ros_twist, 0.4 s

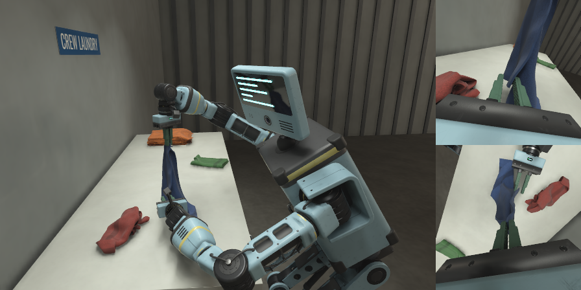R 587 -179 1141, 1 0 -100, 70 71 1, 5. L 599 -105 919, 31 -95 -9, -95 -31 0, 21. Base. Camera 433 1007 1489, -4 -95 -29, -100 5 -2

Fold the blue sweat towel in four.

right_twist: {linear: {x: 0.000, y: 0.000, z: 0.000}, angular: {x: 0.00, y: 0.00, z: 0.00}}
right_gripper: {position: 0.004}
left_twist: {linear: {x: -0.001, y: -0.011, z: 0.001}, angular: {x: 0.00, y: 0.00, z: 0.00}}
left_gripper: {position: 0.014}
cmd_vel: {linear: {x: 0.000, y: 0.000}, angular: {z: 0.000}}
